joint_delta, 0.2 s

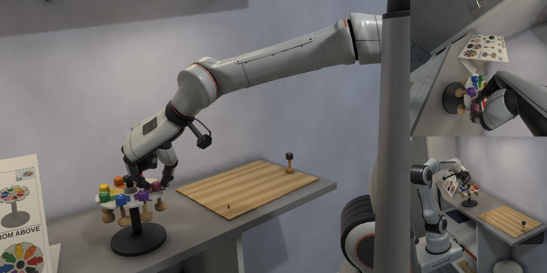R joints -36 -22 123 -17 39 -43, 467 256 163, 42 -22 -88, 46 89 -1, 11, tips 20 44 177, 22 88 178, 9 64 89, -14 61 79, -31 60 72. Torso joints 375. Base. Camera -257 548 469, 82 -51 -26, -55 -83 -10

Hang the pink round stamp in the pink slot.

R499500493486510512504t500495500i500505500m500500502r499500500l501500500 B500500500
